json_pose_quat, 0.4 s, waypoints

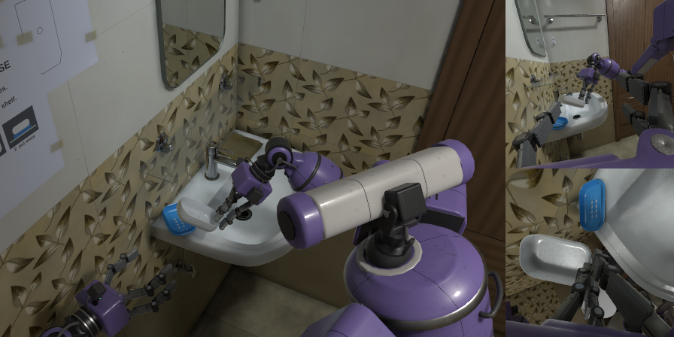R 523 -287 972, 46 42 -78, -65 -44 -62, 0. L 539 14 1084, -23 -97 5, -97 23 9, 106. Camera 83 570 1960, 29 -71 -64, -91 -42 5
{"right": {"position": [0.523, -0.287, 0.972], "rotation": [0.312, -0.840, 0.428, -0.116], "gripper": 0.000}, "left": {"position": [0.539, 0.014, 1.084], "rotation": [0.588, 0.452, -0.520, 0.424], "gripper": 0.106}}

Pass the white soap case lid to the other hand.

{"right": {"position": [0.491, -0.197, 1.014], "rotation": [0.378, -0.881, 0.276, -0.065]}, "left": {"position": [0.545, -0.051, 1.025], "rotation": [0.650, 0.380, -0.543, 0.372]}}
